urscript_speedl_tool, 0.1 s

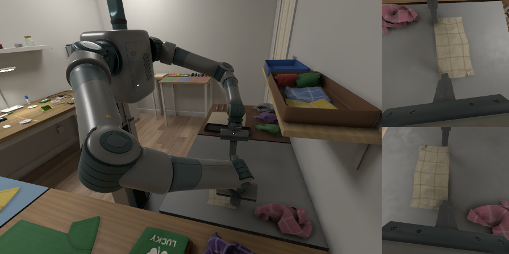R 142 599 496, 11 91 39, 96 0 -28, 0. L 173 584 721, -9 94 -32, -98 -4 17, 0. Camera 1377, -2 46 89, 100 5 0

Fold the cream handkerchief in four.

speedl(in_tool([0.000, 0.000, 0.000, 0.00, 0.00, 0.00]), a=5) # right
rq_move(255) # right
speedl(in_tool([0.058, 0.064, 0.008, 0.03, -0.38, 0.14]), a=5) # left
rq_move(255) # left
